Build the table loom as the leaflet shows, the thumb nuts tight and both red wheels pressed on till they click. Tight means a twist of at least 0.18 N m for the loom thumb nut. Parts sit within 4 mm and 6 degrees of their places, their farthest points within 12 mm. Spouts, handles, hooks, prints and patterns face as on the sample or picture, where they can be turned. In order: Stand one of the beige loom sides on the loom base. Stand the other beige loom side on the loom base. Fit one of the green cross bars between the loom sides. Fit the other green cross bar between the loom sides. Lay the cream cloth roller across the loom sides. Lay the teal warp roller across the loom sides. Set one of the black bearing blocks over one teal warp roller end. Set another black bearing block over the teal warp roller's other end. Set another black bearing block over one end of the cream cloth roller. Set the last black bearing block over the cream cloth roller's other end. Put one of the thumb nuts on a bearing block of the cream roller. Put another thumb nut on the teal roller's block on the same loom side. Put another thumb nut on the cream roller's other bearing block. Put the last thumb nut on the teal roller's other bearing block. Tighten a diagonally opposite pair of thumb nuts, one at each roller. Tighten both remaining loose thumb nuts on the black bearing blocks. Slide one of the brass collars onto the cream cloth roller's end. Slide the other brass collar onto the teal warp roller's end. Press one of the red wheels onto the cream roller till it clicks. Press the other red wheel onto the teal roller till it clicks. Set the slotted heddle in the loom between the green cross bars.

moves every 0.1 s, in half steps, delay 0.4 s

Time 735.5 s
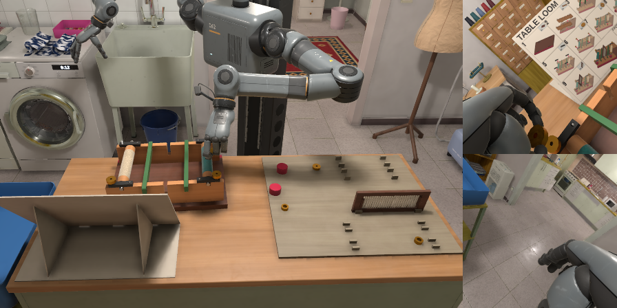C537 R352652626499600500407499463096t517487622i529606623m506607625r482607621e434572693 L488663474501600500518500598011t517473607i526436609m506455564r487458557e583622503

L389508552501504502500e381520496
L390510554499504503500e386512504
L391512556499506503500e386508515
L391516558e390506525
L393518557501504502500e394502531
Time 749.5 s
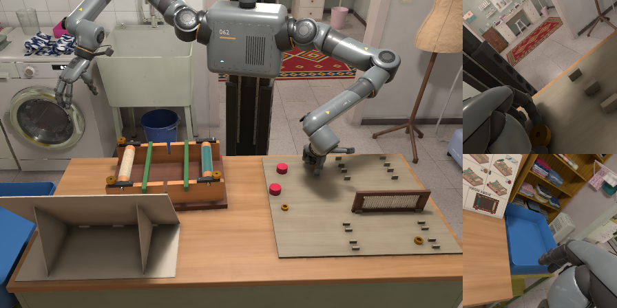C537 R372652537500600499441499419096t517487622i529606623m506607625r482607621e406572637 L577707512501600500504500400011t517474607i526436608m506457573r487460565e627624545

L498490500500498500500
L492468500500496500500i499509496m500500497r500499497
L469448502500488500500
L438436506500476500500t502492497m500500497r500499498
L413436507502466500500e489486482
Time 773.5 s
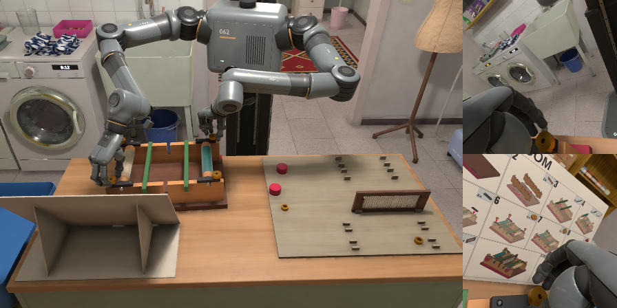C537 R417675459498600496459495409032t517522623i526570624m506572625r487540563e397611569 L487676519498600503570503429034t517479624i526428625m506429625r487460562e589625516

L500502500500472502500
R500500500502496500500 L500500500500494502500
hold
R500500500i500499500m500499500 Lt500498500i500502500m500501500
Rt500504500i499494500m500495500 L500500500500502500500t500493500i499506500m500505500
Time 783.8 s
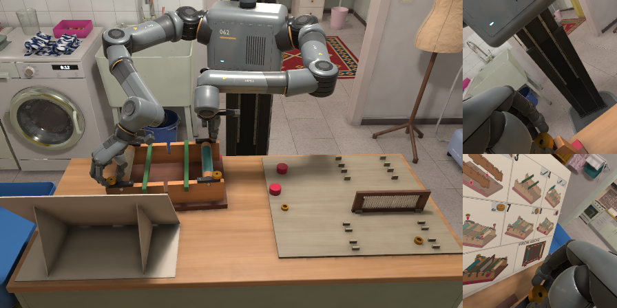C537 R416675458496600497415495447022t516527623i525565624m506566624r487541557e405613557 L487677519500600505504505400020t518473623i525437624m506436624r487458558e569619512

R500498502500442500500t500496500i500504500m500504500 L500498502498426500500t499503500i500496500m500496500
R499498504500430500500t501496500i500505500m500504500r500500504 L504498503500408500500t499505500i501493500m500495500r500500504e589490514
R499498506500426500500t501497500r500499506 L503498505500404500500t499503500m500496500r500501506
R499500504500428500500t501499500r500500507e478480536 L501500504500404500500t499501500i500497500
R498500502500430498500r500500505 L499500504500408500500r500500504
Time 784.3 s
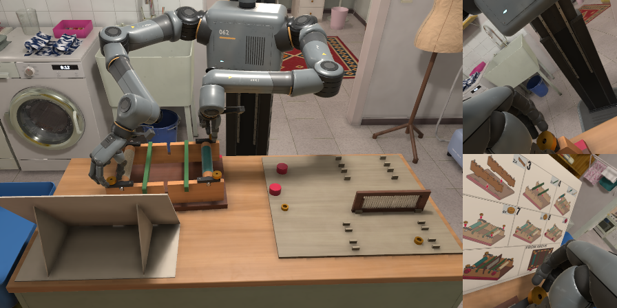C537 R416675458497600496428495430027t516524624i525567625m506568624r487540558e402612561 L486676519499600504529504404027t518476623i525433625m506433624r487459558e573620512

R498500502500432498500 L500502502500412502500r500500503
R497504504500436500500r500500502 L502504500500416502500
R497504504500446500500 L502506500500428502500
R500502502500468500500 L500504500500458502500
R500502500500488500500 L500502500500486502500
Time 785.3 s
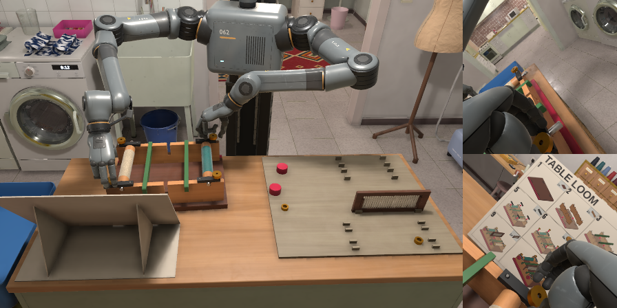C537 R416675459501600495521495402034t517521624i526572625m506572625r487540567e395606571 L486677520496600501600504504034t517479623i526428625m506428624r487460566e601617520

R500500500500506500500 L502498498500504498500
R502498500498514498500t500505500i500495500m500495500 L502496500500512498500i500505500
R500498500500522500500t500504500i500495500m500495500 L500496502500524500500t500496500i499505500m500505500
R500500498500538500500t500501500i500499500m500499500 L500500502500546500500t500496500
R503500496500554500500t500505499i500498500m500498499r500500499e503504495 L500500500500568500500t500499500i500501500m500501500
R502500498500562500500t501509497i500497499m500497498r500500497 L500500498500582498500t500494499i500502499m500501499r500499499
R501500496500568500500t502512497i500496499m500495498 L500500498500592498500t500489497i500505498m500503498r500500497
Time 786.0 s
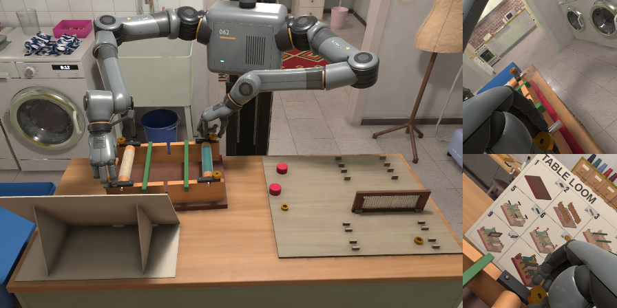C537 R416675459501600495515494401025t517525624i525567625m506567625r487540567e395606571 L487676520496600501600504499026t517475624i525433625m506433624r487460566e601615520

R501500496500574500500r500500497 L500500498502596500500t500488497m500504498
R501498496500574500500t501511497i500495498m500493498r500500497 L500500498502598500500t500487496i499507498m500506498r500500497
R500500498500574500500r500500497e532510451 L498500498502598500500t500488497r500500497
R500500498500574500500r500500497 L498502498500596498500r500500497
R500498498500554502500i500495499r500500497 L498502500500572498500r500500497
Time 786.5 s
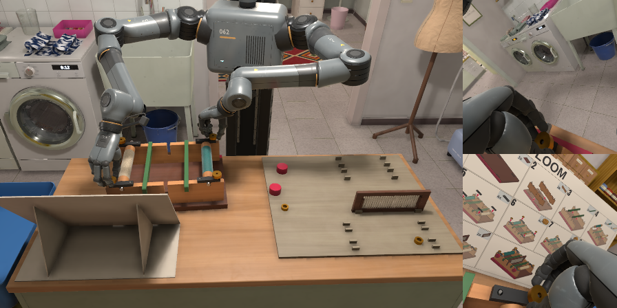C537 R416675459499600495466495406021t517528623i525565624m506566624r487540564e396608569 L487676520498600502579503439022t518473624i525435625m506435624r487460565e591613515

R502498498500524502500 L500500500500532498500r500500497
Rr500501498
Lr500499498
Rt502511498i500496499r500501498
Rt501505499i500498499m500497499r500500499 L498502500t500495499i500503499m500502499
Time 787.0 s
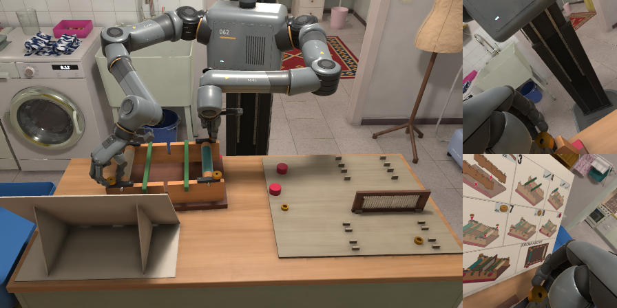C537 R416675458497600496416495445021t516528623i525564624m506566624r487540560e404612558 L487676519500600505508505400021t517472623i525435624m506435624r487460561e569618511

R502500500502498498500t500499500i500501500m500501500r500499501 L496502501498498500500t500501500i500499500m500499500r500501501
R500498500502492498500 L496500501498492502500
R500496500500486500500t500498500i500501500m500501500 L498498500500484502500t500502500i500498500m500498500
R502496502500468500500t500498500i500502500m500502500 L500498500500462500500t500502500i500498500m500497500e538494502
R502498502500444500500t500497500i500504500m500503500 L502498502500430500500t500503500i500497500m500496500
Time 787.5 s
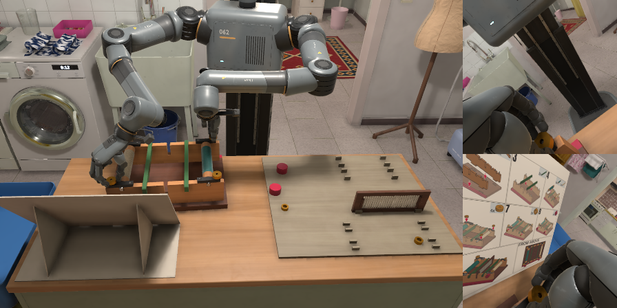C537 R416675458496600496415495448021t516528623i525564624m506566625r487541557e405612557 L487677519501600505505505400021t517473623i525435624m506435624r487459558e568619511

R501498504500430500500t500497500m500503500e469482545 L503498505500408500500t500503500i500497500m500496500e591484512
R499498504498426500500i500504500m500503500r500500502 L503496505500402500500i500497500m500497500r500500503
R499498504498428498500r500500504 L501496504500406502500m500498500r500500505
R497500504500430498500t501499500i500502500r500500505 L499498504500412502500t499501500r500500505
R498500502500434500500r500500505 L500502502500416500500i500499500m500499500r500500505
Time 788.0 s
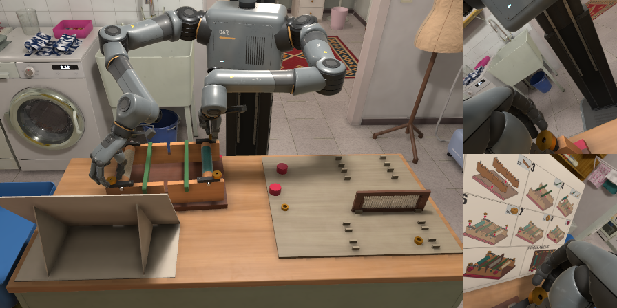C537 R417675458497600496432496427027t516525623i525567624m506569625r487540559e401611562 L486676519499600504535504407028t517476623i525432625m506432624r487460559e577618512

R498502502500438500500r500500504 L502504500500418502500
R497504504500442498500t500499501i500501501e500484500 L502506500500424502500
R500504502500462498500 L502504500500450502500
R500502500500486500500i500501500 L500502500500480502500
hold
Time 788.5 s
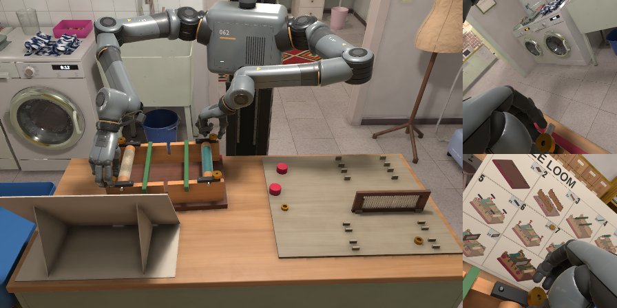C537 R417674459499600495492495400032t517523623i526571624m506572625r487540564e395607571 L487676520498600502594503467033t517478623i526429625m506429624r487460564e596611517

R498500500500500500500
hold
Rt500503500i500499500m500498500 Lt500498500i500501500m500501500
Rt500507500i500496500m500495500 Lt500495500i500505500m500504500
R500500500500504502500m500495500 L500498498500504502500
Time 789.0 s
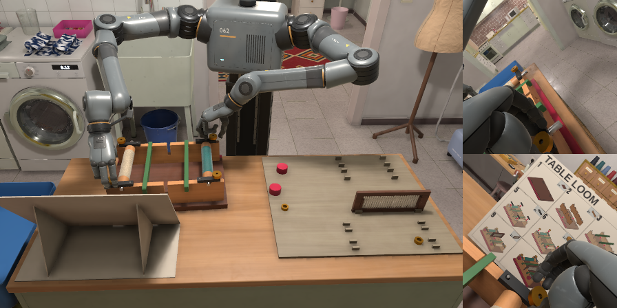C537 R417675459501600495520495402034t517522624i526572625m506572625r487540566e396605571 L487677520496600501600504504034t517478623i526428625m506428624r487460566e601613520

R500500500500512502500t500506500i500496500m500494500 L500498498500512502500t500495500i500505500m500504500
R500498500500520500500t500500499i500496500m500495500 L498496502500520500500t500501500i500505500m500504500
R500500498500532500500i500496500 L498498502500538498500m500504500
R500500498500546500500t501503499i500501500m500498499 L500498500500560498500t500498500i500501500m500499501
R500500498500556500500t501510498i500499499m500498498 L500498498500574500500t501493498i500502499m500500499r500500499
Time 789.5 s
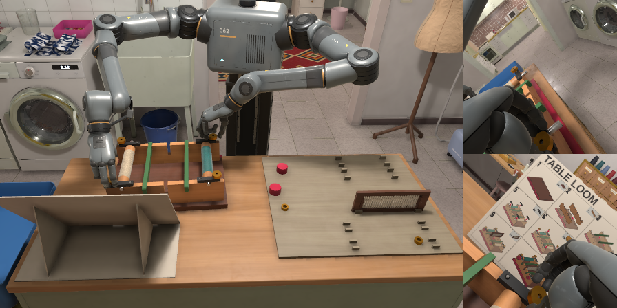C537 R416675459501600495519495402027t516526624i526569624m506568625r487540566e395605571 L487677520495600501600505502027t517475624i525432625m506431624r487460566e601613520

R500500498498564500500t501515497i500498499m500496498r500500497 L500500500500584500500t501488497i500504498m500502498r500500497
R501500496498568502500t501516497i500495499m500494498 L502500500500590500500t501487497i500505498m500504498
R501500496500570502500t501513497m500492498r500500497e522514462 L500500498500594500500i500506499m500504499r500500497
R499500496500572500500m500492497r500500497 L498500498500596498500r500500497e414524481
R499500496500574500500r500500497 L498500498500596498500t500490498
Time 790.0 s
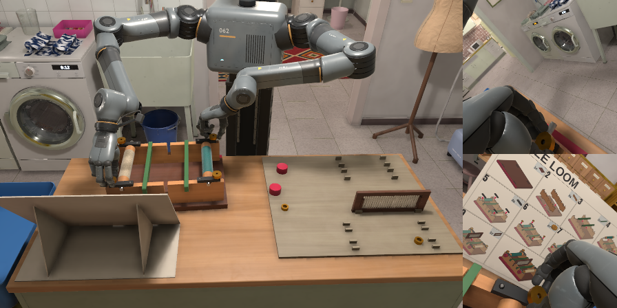C537 R416675459499600495484495401023t517527624i525567624m506566625r487540566e396607571 L487676520496600502592504460024t517474624i525435625m506434624r487460566e595607517

R498500498500566500500 L498502498500588498500r500500497
R500500498500540500500r500500497 L500502498500554498500t500489497i499507498m500505498r500500497
hold
R500500500 L500502500
Rr500501498 Lt500491498i500506498m500504499r500499498
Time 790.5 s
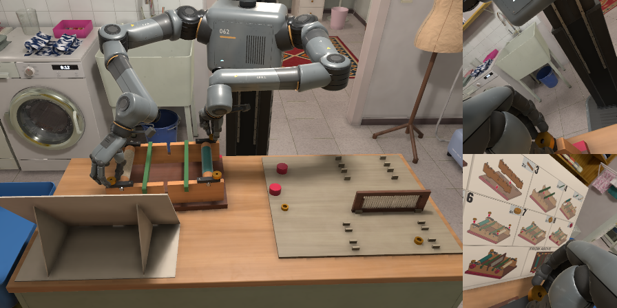C537 R416675458497600496426495433020t516529624i525565624m506566625r487540562e402611561 L487676519498600504527504404021t517472623i525435625m506434624r487460561e575615512

Lt500493499i500505499
Li500504499m500503500
Rt501506499i500499500m500496499 Lt500496499i500502499m500502499r500500501
R500500498500496500500t500499500i500501500m500501500r500499501 L498502500500496500500t500500499i500501500m500500499r500501501
R500500498500492500500 L496502499500492500500t500501500i500499500m500499500e502496500
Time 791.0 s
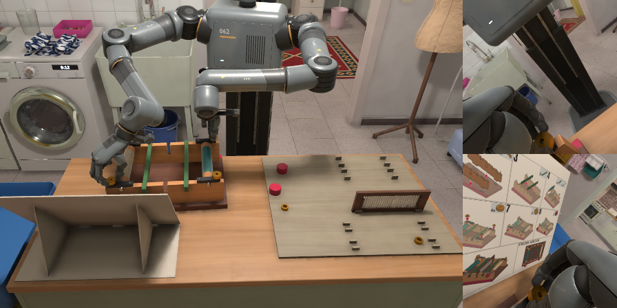C537 R416675458496600497415495447020t516529624i525565624m506566625r487541558e405613557 L487676519500600505504505400020t517472623i525436624m506435624r487460558e568616511

R500498500500486500500t500499500i500502500m500502500 L498498502500486500500t500501500i500498500m500498500e510492500
R500498502500468498500t500498500i500502500m500502500 L498498502500462500500t500502500i500498500m500498500
R500498502500444498500t500497500i500504500m500503500 L500498502500428500500t500503500i500497500m500497500
R500496502500430500500t500494499i500505500m500504499r500500504 L502498502500408500500t500504500i500496500e587484512
R499498504500426500500t500494499r500500505 L503498505500404500500i500496500m500498500r500500501
R499498504500428500500m500502500r500500506 L501496504500406502500m500498500r500500504
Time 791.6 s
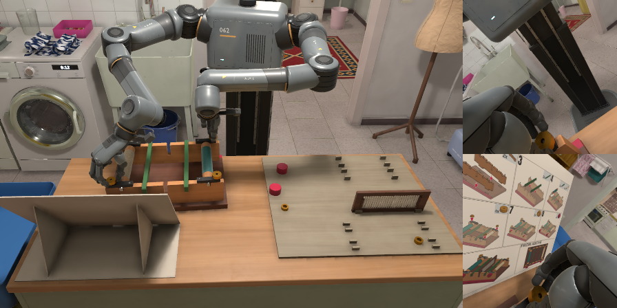C537 R416675458496600496419495442023t516527624i525566624m506568625r487540558e404612558 L487676519500600505510505401024t517474623i525434625m506433624r487460558e569615511

R498498502498434498500t500499500r500500505e482480527 L499498504500412502500r500500505
R498500502498438498500 L500500502500418500500m500498501r500500506
R498502502500442500500t500502501 L500504500500424500500r500500505
R499506504500444500500e503478496 L502506500500428502500
R500504502500458500500r500500501 L502504500499446504500
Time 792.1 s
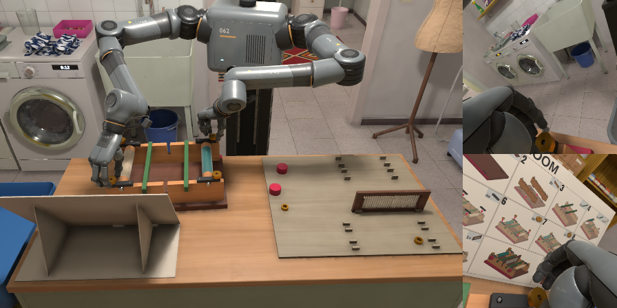C537 R417675458498600495467495406035t516520623i526571624m506572624r487540563e396609569 L487676520498600503579504438032t517478623i526429625m506430624r487460559e590610515

R500498500500480500500 L502502500500474502500
hold
hold
hold
hold
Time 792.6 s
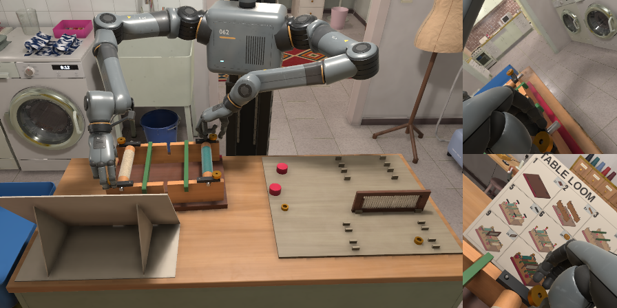C537 R416676459501600495518495402034t517522624i526572624m506572625r487540566e396604571 L487677520496600501600504501034t517478623i526428625m506428625r487460566e600609519

R500500502500502500500t500504500i500499501m500497500 L500498500t500497500i500503500m500503500
R498500502500506500500t500506500i500497501m500494500 L500498500500504502500t500495500i500505500m500505500
R498500500500514500500t500506499i500496500 L500496502500512502500i500505500m500505500
R500498500500522500500t500506500i499494500m500494500 L499496504500524500500t500496500i499505500m500505500
R500498498500534500500t500503499i500498499m500499499 L500498502498544498500t500499500i500501500m500501500
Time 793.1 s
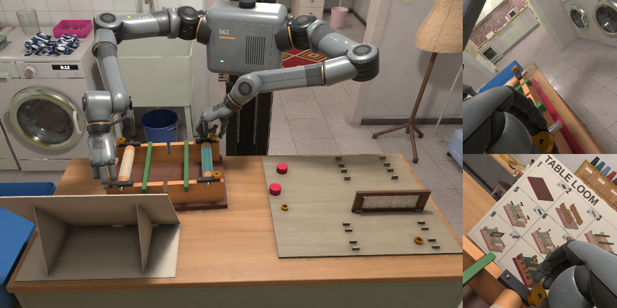C537 R416675459501600495521495402034t517522624i526572624m506572625r487540567e396604570 L487677520496600501600504504034t517478623i526428625m506428625r487460566e600610519

R501500496500548500500t501506498i500497499m500498498r500500499 L498500500498560498500t500496499i500501499m500501499r500500499
R501500496500556500500t502510497i500497499m500497498r500500497 L498500498500572498500t500491498i500503499m500503499r500500497e465524483
R501498496500564500500t502512497i500495499m500495498 L501498496502586500500t500488497i500505499m500504498
R501498496500572502500r500500497 L500500498502594500500r500500497
R501498496498574502500t501512497i500495499r500500497 L498500498502596500500t500488497i500505499m500505498r500500497
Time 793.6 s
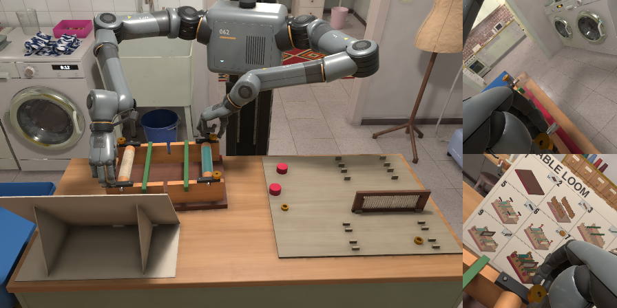C537 R416675459500600495503495400023t516527624i525567625m506566625r487540567e395604571 L487676520496600501599504484024t517475624i525434625m506434625r487460566e598605518

R500498498498572500500r500500497e527506457 L498500498500598500500
R498500498500572500500t502512497r500500497 L496500499500598498500r500500497
R498498498500562500500r500500497 L496500499500582498500r500500497
R500498498500534500500 L498500500500544498500e454496497
Rr500501497 Lr500499498
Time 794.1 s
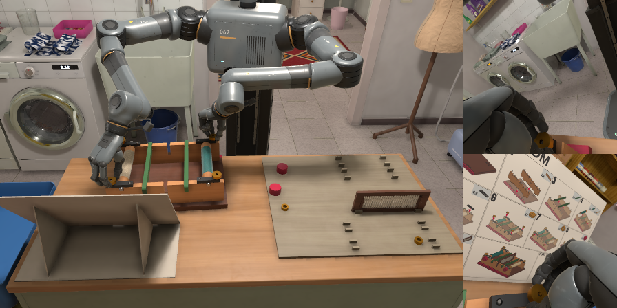C537 R416675458498600496444495417021t516528623i525566624m506566624r487540563e399609565 L487677519497600504557504418021t517473623i525436624m506435624r487460562e584614513

L498500502498502500500
R500498500502500500500
Rr500501499 L498500500m500505499r500499499
hold
Rt502507498i500497499m500497499 Lt500493498i500503499m500503499
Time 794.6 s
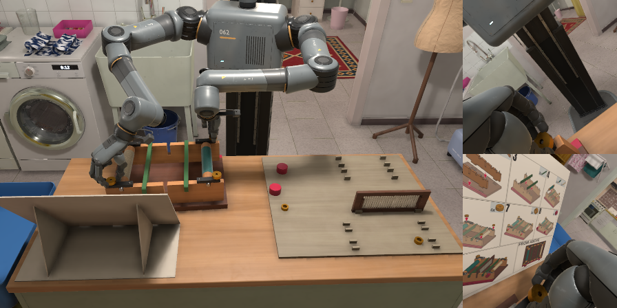C537 R416676458496600496415495448021t516528623i525566624m506566624r487540559e405610557 L487677519500600505504505400020t518472623i525436624m506435624r487460558e568615511

R498500498500498500500t500501500i500499500m500499500 L496502499500498498500t500499500i500501500m500501500
R498498498500494500500t500499500i500501500m500501500r500499501 L494500501500494498500t500501500i500499500m500499500r500501501
R500496500500488500500t500499500i500502500m500502500 L496498501500486500500t500502500i500498500m500498500
R500496500500474498500t500499500i500503500m500503500 L498498502500470500500t499502500i500498500m500497500
R500498502500450498500t500498500i500503500m500503500 L500498500498438500500t499502500i500498500m500497500
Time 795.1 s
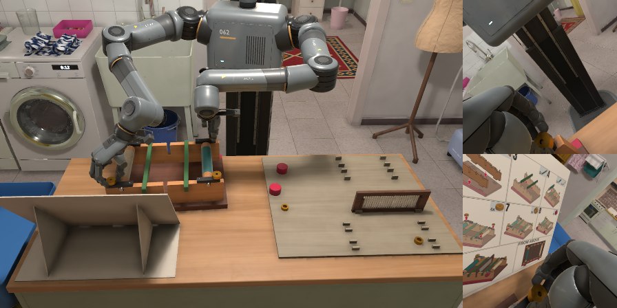C537 R416675458496600497415495448022t516528623i525566624m506566624r487542557e405610557 L487677519500600505504505400021t518473623i525436624m506435624r487458557e568615511

R499498504500432500500t500497500i500504500m500503500e466482548 L502498502498412500500t499503500i500496500m500496500e584488511
R499498506500426500500 L503498505500404500500t500502500
R499500504500428500500 L501498504500406500500i500496500r500500502e584470519
R499502504500434498500t501499500r500500503 L499500504500412502500t500501500i500498500m500499500r500500505
R500500502500436498500m500501500r500499505e490482518 L500500502500416502500t499501500m500499500r500501506
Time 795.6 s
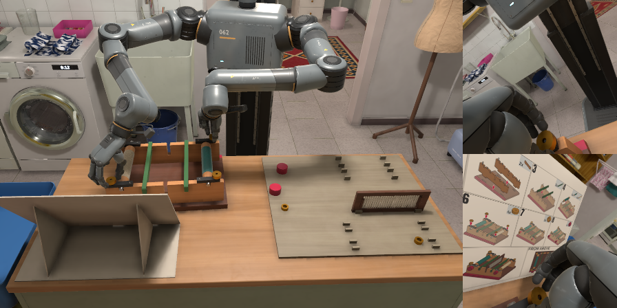C537 R416675458497600496434495425029t516524624i526569624m506569624r487541558e402609561 L486676519499600504539504408027t518476623i525432625m506432624r487459558e575615512

R498500502498440498500r500499506 L502502500500422500500m500499500r500500506
R497504504500444500500r500500506 L502504500500428502500r500500504
R499504504500452500500 L502506500500438502500m500499500
R502502500500472500500 L502504500500464502500
R500502500r500500501
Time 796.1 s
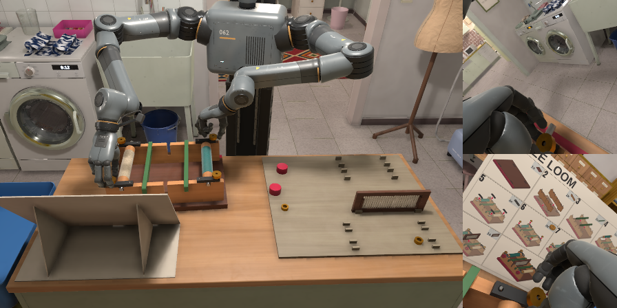C537 R416675459500600495493495400033t516522624i526571624m506571624r487540561e396605570 L486676520497600502595503468033t517478623i526429625m506429624r487460563e595607516

hold
L500500500500500500500
hold
Rt500501500 L500500500t500499500i500501500m500501500
R502500500500502500500t500505500i500496500m500496500 L500500500500502500500t500495500i500504500m500504500
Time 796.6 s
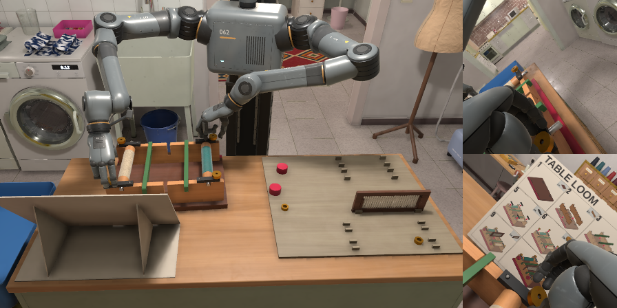C537 R416675459501600495521495402033t516522624i526571624m506572624r487540566e396604570 L487677520496600500600504504034t517478623i526429625m506428624r487460566e600609519

R502500500500504500500 L500500500500504500500
R500500500500510500500t500505500i500496500m500496500 L500498502500510500500t500495500i500504500m500504500
R500498500500518500500t500504500i500496500m500496500 L499496504500518500500t500501500i500504500m500504500
R500500500500532500500t500499500i500496500m500496500 L498498502500536500500i500504500m500504500
R500500498500544500500t501501500i500501500m500501500 L498500500500556500500t500498500i500499500m500499500e472474488
R500500498500552500500t501505498i500500499m500499499r500500499e504506493 L498498500500568498500t500493499i500501500m500500499r500500499e468512485
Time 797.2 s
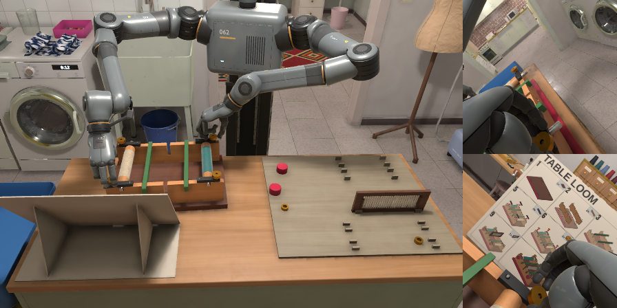C537 R416675459501600495519495402027t516525624i526569624m506569624r487540566e396604571 L487677520496600501600504502028t517476624i525431625m506431624r487460566e600609519

R500500498500562500500t501511497i500498499m500497498r500500497 L500498498500582498500t501488498i500503499m500502499r500500497e463548482
R503498496498570500500t501513497i500495499m500495498 L503500496502594500500t501486497i500505499m500505499
R503498496498574500500r500500497 L500500498502596500500m500504499r500500497
R501500496500574500500t502510498m500495499r500500497e530510455 L498500498500596500500t500488497i500505499m500506499r500500497e414524481
R498500498500574500500i500495499 L498500498500598500500m500506498
